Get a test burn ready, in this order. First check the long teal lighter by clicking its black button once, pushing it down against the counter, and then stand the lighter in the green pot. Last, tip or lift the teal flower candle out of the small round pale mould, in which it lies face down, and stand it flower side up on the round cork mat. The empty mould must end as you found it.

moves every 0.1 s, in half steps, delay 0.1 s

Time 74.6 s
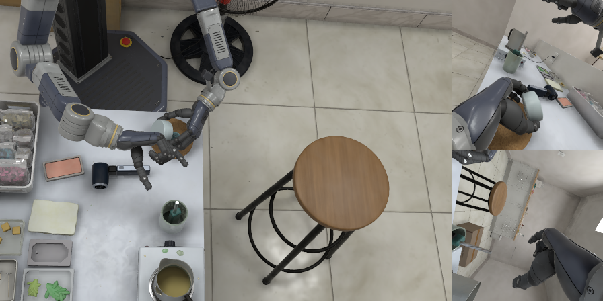C566 R513816367557531424581490557059t515496624i515597625m506543574r490540566l478539560e425831447 L514873419410540481482506598062t516490625i521413625m504413625r488419622l472417609e529829522

L486452500500502472500
L480454499499504469500
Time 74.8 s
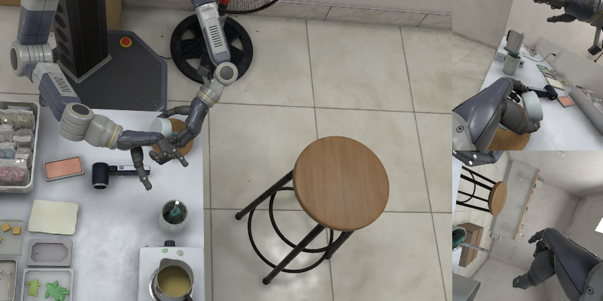C566 R513816367557531424581490557059t515496624i515597625m506543574r490540566l478539560e425831447 L513869420415548481482507598062t516490625i521413625m504413625r488419622l472417609e529831527

L478464497493506469500t500477497
L476476496489508468500e506500503
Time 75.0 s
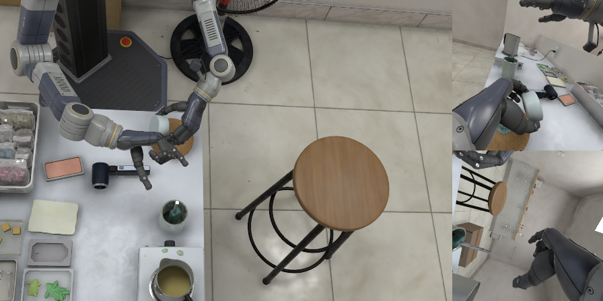C566 R513815367557531424581490557059t515496624i515597625m506543574r490540566l478539560e425831447 L511864419421558482485509598062t516490625i521413625m504413625r488419622l472417609e528832529

L472488496486512470500
L472496496486514472500
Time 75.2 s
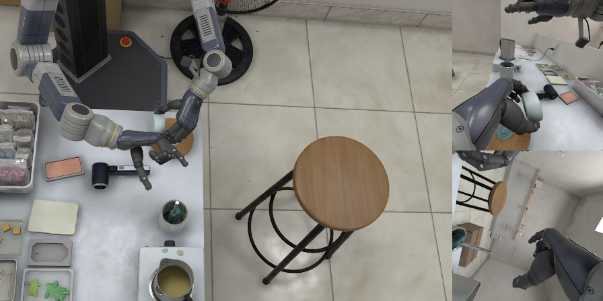C566 R513816367557531424581490557059t515496624i515597625m506543574r490540566l478539560e425831447 L508862418430569482491516598062t515490625i521413625m504413625r488419622l472417609e529832529

L470498496484514471500
L470498496482514471500
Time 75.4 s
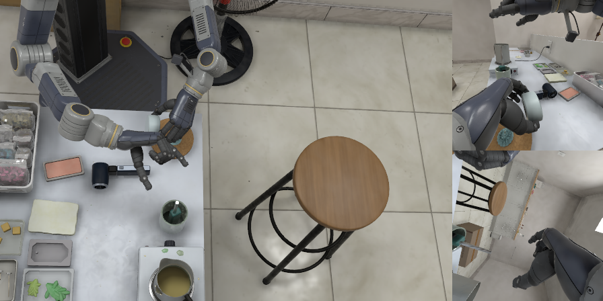C566 R513816367557531424581490557059t515496624i515597625m506543574r490540566l478539560e425831447 L506862418435574482496520598062t515490625i521413625m504413625r488419622l472417609e529832529

L470500497484514471500
L470500497484514471500
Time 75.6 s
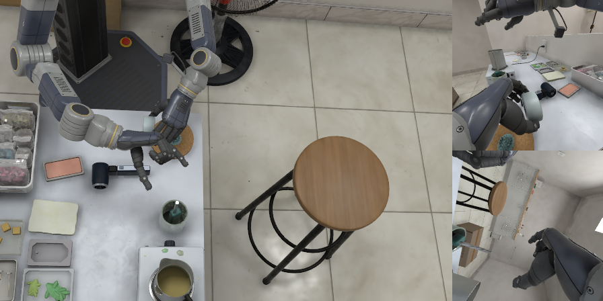C566 R513816367557531424581490557059t515496624i515597625m506543574r490540566l478539560e425831447 L503862417443580481504527596062t515490625i521413625m504413625r488419622l472417609e528832529

L470500497484514471500
L470500497484514471500
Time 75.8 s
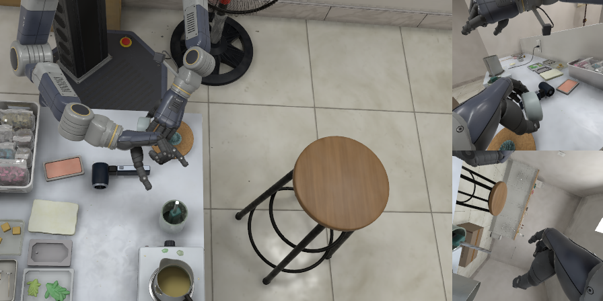C566 R513816367557531424581490557059t515496624i515597625m506543574r490540566l478539560e425831447 L500863416451585479513531594062t515490625i521413625m504413625r488419622l472417609e528832528

L470498497484516471500
L470500497484516471500
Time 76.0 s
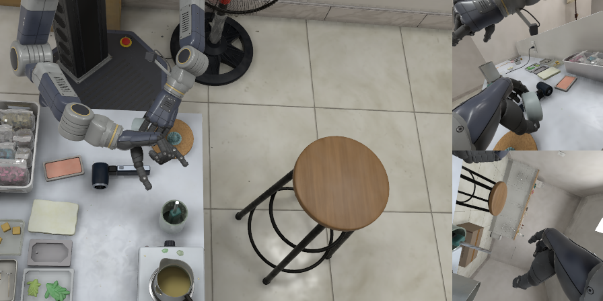C566 R513816367557531424581490557059t515496624i515597625m506543574r490540566l478539560e425831447 L496863415462589475524535590062t515490625i521413625m504413625r488419622l472417609e527832527

L468500497484516473500
L468500499484516473500
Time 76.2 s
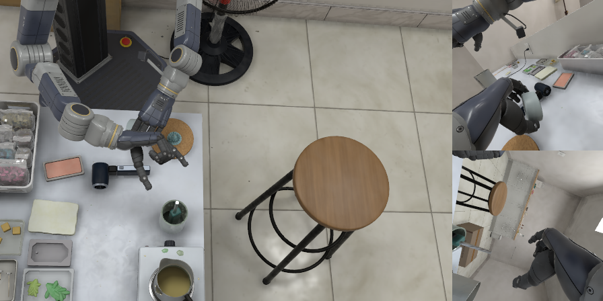C566 R513816367557531424581490557059t515496624i515597625m506543574r490540566l478539560e425831447 L494863414469591473532537587062t515490625i521413625m504413625r488419622l472417609e527832527

L470500499482516471500
L470500499482516471500
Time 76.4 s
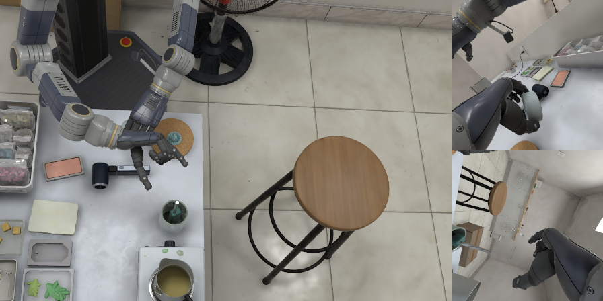C566 R513816367557531424581490557059t515496624i515597625m506543574r490540566l478539560e425831447 L490864414479592468543538581062t515490625i521413625m504413625r488419622l472417609e526832526

L470500499484516473500
L467502501484518473500
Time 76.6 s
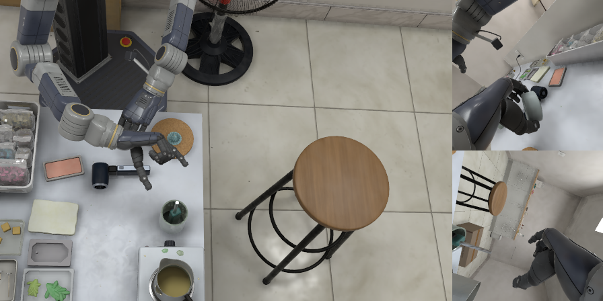C566 R513816367557531424581490557059t515496624i515597625m506543574r490540566l478539560e425831447 L487864413487592463553538576062t515490625i521413625m504413625r488419622l472417609e526832526

L469502501484518473500
L469502501484516473500
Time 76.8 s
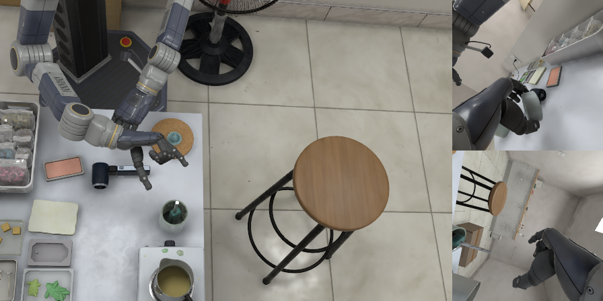C566 R513816367557531424581490557059t515496624i515597625m506543574r490540566l478539560e425831447 L484864413492591460560537571062t515490625i521413625m504413625r488419622l472417609e525832525

L467502501482516473500
L467502501482518473500
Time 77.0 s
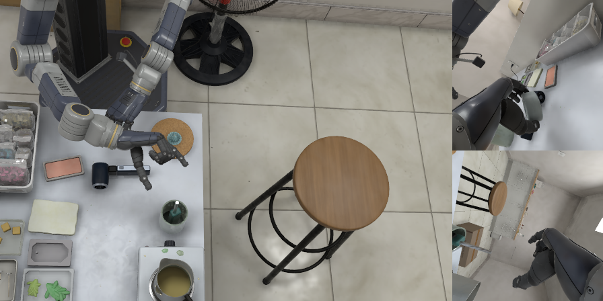C566 R513816367557531424581490557059t515496624i515597625m506543574r490540566l478539560e425831447 L481865412499589454568534565062t515490625i521413625m504413625r488419622l472417609e525831525

L469502501484518475500
L469502501482518475500
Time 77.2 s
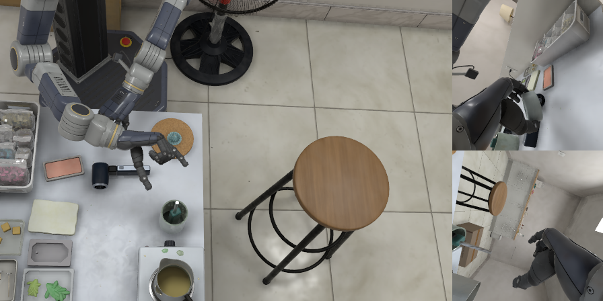C566 R513816367557531424581490557059t515496624i515597625m506543574r490540566l478539560e425831447 L477865412506584447577530556062t515490625i521413625m504413625r488419622l472417609e524831523

L469504503482518475500
L469504503482518475500
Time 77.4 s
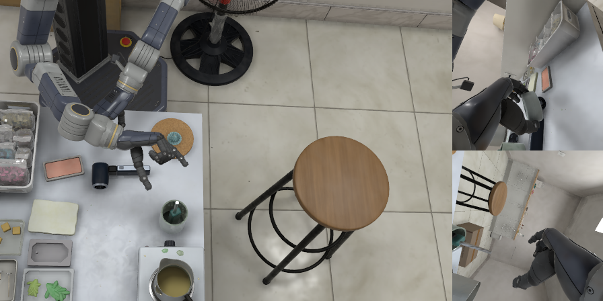C566 R513816367557531424581490557059t515496624i515597625m506543574r490540566l478539560e425831447 L474865411509581442582527550062t515490625i521413625m504413625r488419622l472417609e524831523

L471506502482518475500
L473512502482516475500
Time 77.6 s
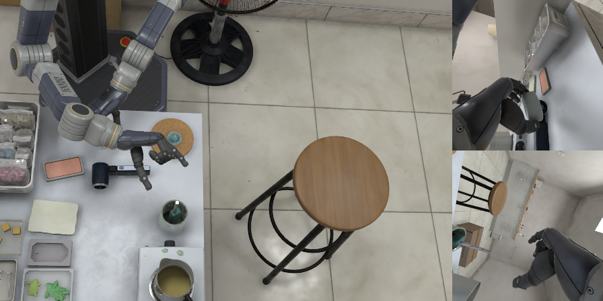C566 R513816367557531424581490557059t515496624i515597625m506543574r490540566l478539560e425831447 L470866411513574434589520541062t515490625i521413625m504413625r488419622l472417609e523830522

L477526505484516475500
L483538506485516476500
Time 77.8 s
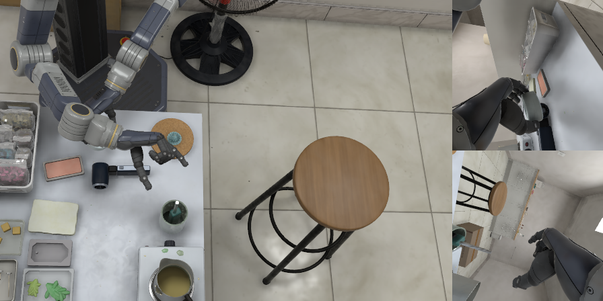C566 R513816367557531424581490557059t515496624i515597625m506543574r490540566l478539560e425831447 L468867411516569430592515536062t515490625i521413625m504413625r488419622l472417609e523830522

L489546504485512480500
L495552503488510484500
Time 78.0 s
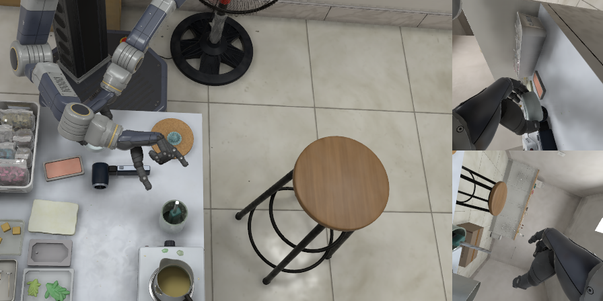C566 R513816367557531424581490557059t515496624i515597625m506543574r490540566l478539560e425831447 L466873411518562424596506528062t515490625i521413625m504413625r488419622l472417609e522830521

L497546504492508489500
L500532502495504493500
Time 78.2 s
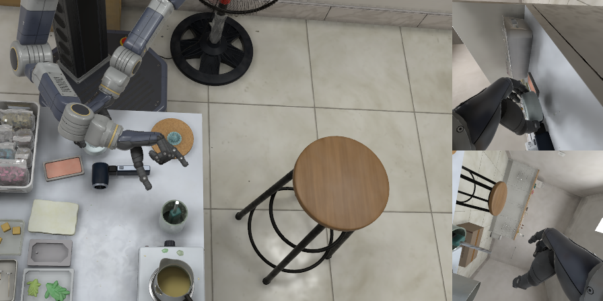C566 R513816367557531424581490557059t515496624i515597625m506543574r490540566l478539560e425831447 L466877411519559422597503525062t515490625i521413625m504413625r488419622l472417609e522830520

L499520504
L499510504
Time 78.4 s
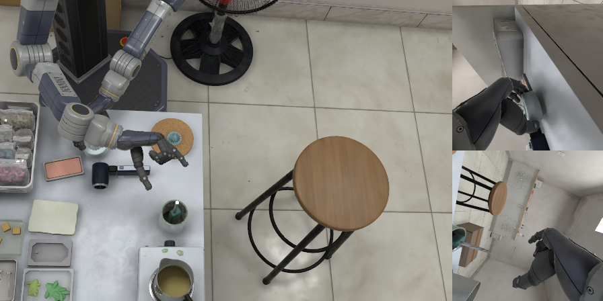C566 R513816367557531424581490557059t515496624i515597625m506543574r490540566l478539560e425831447 L466881411519557420597500523062t515490625i521413625m504413625r488419622l472417609e521829519

hold
hold
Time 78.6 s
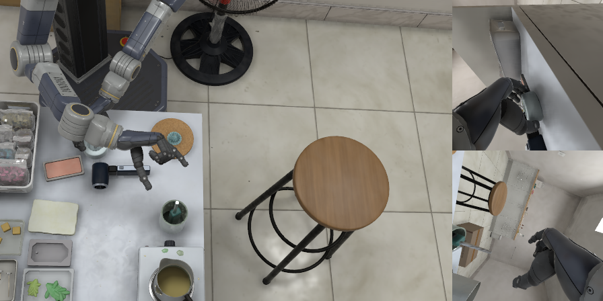C566 R513816367557531424581490557059t515496624i515597625m506543574r490540566l478539560e425831447 L466883411519557420597500523062t515490625i521413625m504413625r488419622l472417609e521829519

Lt502483498i499510500m500507499
L500496502t501494500i500503500m500502500
Lt500501500i500499500m500499500r500499500l500499500
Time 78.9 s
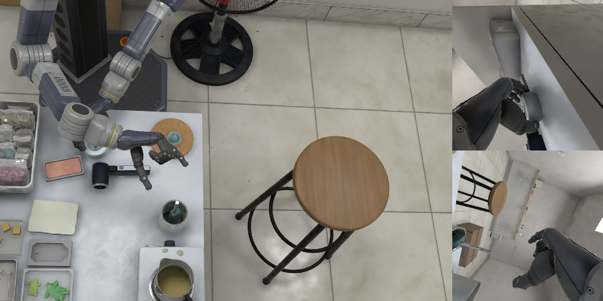C566 R513816367557531424581490557059t515496624i515597625m506543574r490540566l478539560e425831447 L466883411519557420597500523062t515490625i521413625m504413625r488419622l472417609e521829519

L500496502t500502500i500498500m500498500r500497500l500497500
L499494504t499503500i500497500m500497500r500496500
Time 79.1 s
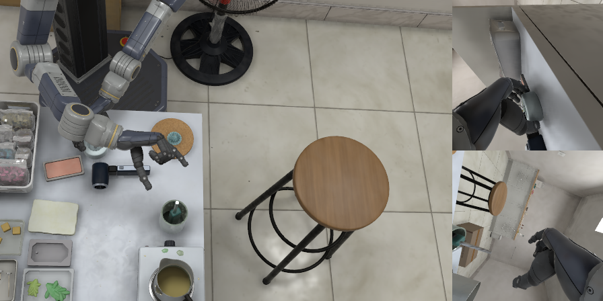C566 R513816367557531424581490557059t515496624i515597625m506543574r490540566l478539560e425831447 L466882411519557420597500523064t516492625i521412625m504412625r488419622l472417609e521829519

L499492504t499504500i500496500m500496500r500495500
L502488502t500511500i500491500m500491500r500486500l500490497
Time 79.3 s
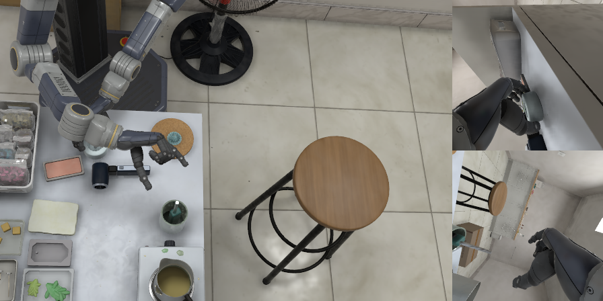C566 R513816367557531424581490557059t515496624i515597625m506543574r490540566l478539560e425831447 L466882411519557420597500523067t515493625i521411626m504411625r488417622l472414609e521829519

L502478502i500494500m500493500r500487500
L502458500t500506500
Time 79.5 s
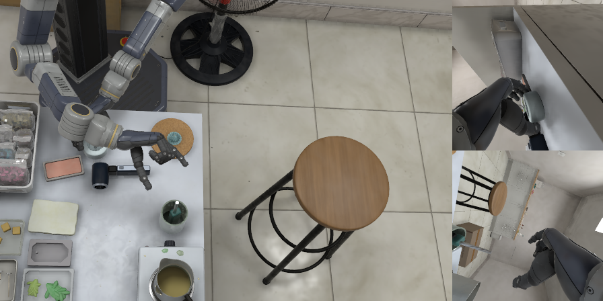C566 R513816367557531424581490557059t515496624i515597625m506543574r490540566l478539560e425831447 L466881411519557420597500523076t515498625i521406626m504407626r488411622l472411609e522830519

L503440496
L505422493
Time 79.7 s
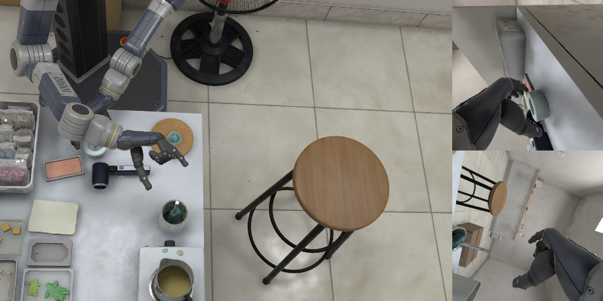C566 R513816367557531424581490557059t515496624i515597625m506543574r490540566l478539560e425831447 L466875410519557420597500523086t515504625i521403626m504403625r488403622l472404606e523830520

L510410489i500499500
L512414490
